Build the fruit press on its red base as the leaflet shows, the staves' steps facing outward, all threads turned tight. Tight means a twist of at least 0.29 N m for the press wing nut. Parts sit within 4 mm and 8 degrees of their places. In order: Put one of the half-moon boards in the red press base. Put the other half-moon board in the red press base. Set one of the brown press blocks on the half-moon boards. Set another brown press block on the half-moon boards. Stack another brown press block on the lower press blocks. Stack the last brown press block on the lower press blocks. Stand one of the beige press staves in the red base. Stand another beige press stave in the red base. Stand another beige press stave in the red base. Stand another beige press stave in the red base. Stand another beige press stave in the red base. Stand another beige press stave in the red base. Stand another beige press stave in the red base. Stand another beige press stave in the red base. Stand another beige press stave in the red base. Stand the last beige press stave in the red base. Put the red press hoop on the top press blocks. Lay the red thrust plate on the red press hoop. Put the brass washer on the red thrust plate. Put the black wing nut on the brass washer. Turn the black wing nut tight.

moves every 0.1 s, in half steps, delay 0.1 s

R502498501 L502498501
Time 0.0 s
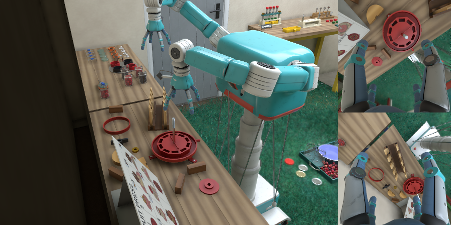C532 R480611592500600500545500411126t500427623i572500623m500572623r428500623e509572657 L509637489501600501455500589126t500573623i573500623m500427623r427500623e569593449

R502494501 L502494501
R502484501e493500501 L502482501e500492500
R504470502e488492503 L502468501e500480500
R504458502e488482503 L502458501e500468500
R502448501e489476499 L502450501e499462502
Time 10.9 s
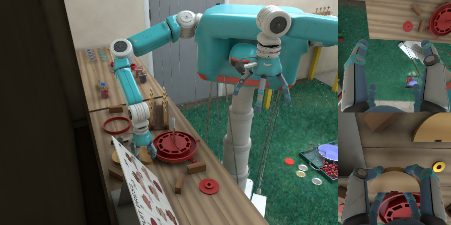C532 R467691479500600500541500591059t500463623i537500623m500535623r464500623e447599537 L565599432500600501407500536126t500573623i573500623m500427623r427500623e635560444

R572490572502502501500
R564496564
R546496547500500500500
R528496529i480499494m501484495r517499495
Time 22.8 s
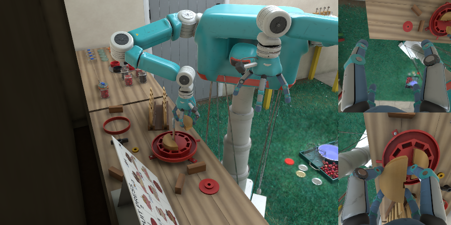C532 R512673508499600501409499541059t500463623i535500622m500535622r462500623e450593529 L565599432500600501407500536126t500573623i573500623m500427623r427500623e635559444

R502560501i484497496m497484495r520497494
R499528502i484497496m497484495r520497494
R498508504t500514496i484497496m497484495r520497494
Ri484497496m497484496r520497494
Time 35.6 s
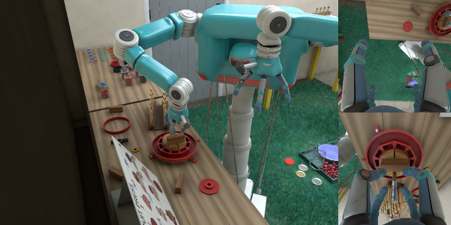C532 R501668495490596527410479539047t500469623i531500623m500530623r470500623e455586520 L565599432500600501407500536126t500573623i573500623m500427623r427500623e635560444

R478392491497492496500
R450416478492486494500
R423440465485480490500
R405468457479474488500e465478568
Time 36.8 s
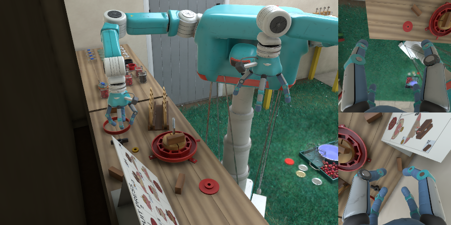C532 R448645469503599483400501492047t500469623i531500623m500530623r469500623e442573547 L565599433500600501407500536126t500573623i573500623m500427623r427500623e635560444

R455592478487486500500
R480608490493494501500
R496614498
R502614501e516560472
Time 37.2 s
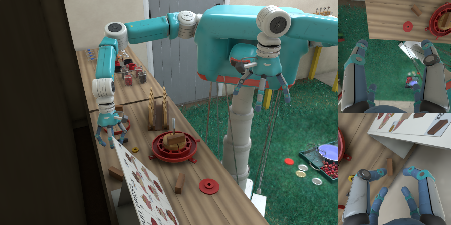C532 R439666464505597476402500483047t500469623i531500623m500530623r469500623e442584544 L565599432500600501407500536126t500573623i573500623m500427623r427500623e635560444

R502606501
R502584501
R503560504
R502526501
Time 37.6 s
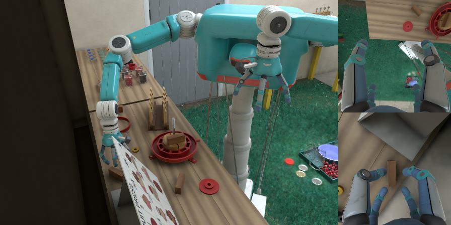C532 R439687464504597476402500482047t500469623i531500623m500530623r469500623e446597539 L564599432500600501407500536126t500573623i573500623m500427623r427500623e635560444

R502506501
hold
hold
R496514503t500497500i503500500m500503500r498500500
R495532502500502500500
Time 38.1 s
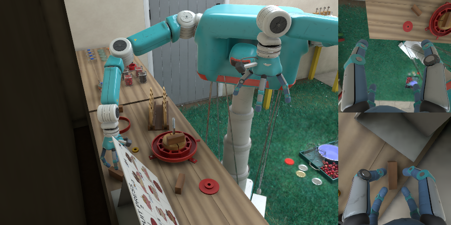C532 R440689464504597476402500482047t500469623i531500623m500530623r469500623e447600538 L565599432500600501407500536126t500573623i573500623m500427623r427500623e635560444

R497542501t500498500
R498542499
R499536502
R501522503
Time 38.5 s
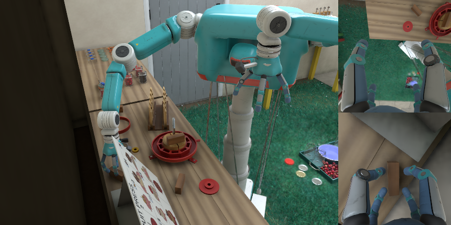C532 R439698464504597476401500483053t500467623i533500623m500533623r467500623e450606536 L565599432500600501407500536126t500573623i573500623m500427623r427500623e635560444

R501510503
hold
hold
hold
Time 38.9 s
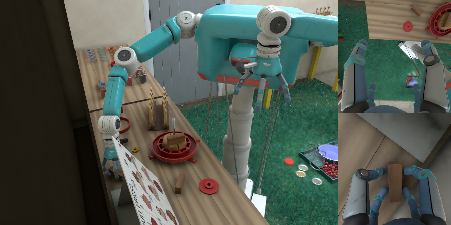C532 R439702464504597476401500483053t500467623i533500623m500533623r467500623e451609535 L565599432500600501407500536126t500573623i573500623m500427623r427500623e635560444

Rt500509500i491500500m500492500r508500500
Rt500513500i487500500m500488500r512500500
Rt500513500i487500500m500488500
Rt500506500m500489500r511500500
Rt500503498i495500497m500496498r503500498
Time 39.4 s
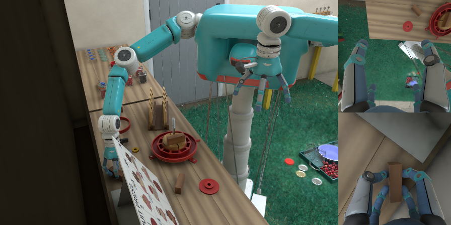C532 R439702464504597476401500483035t500476624i525500624m500525624r475500623e451609535 L565599432500600501407500536126t500573623i573500623m500427623r427500623e635560444

Rt500509496i487500494m500489495r511500495
Rt500514493i480500490m500482491r517500491
Rt500515493i479500490m500481491r520500491
R502482501r519500491
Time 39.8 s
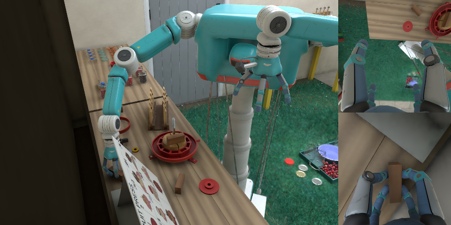C532 R438702464504597476401500483032t500477623i524500623m500523623r476500623e451609535 L564599432500600501407500536126t500573623i573500623m500427623r427500623e635560444

R501454503
R501422503
R505396504
R505378504
